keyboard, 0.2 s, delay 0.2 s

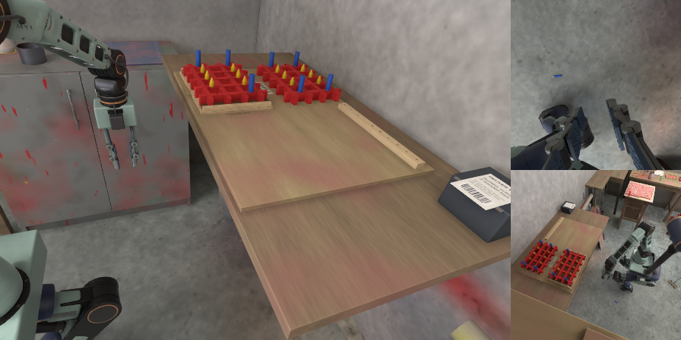R -322 553 746, 1 100 0, 93 -1 37, 34. Base. Camera 1273, 6 59 80, 100 -10 0

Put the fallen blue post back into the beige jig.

> f10
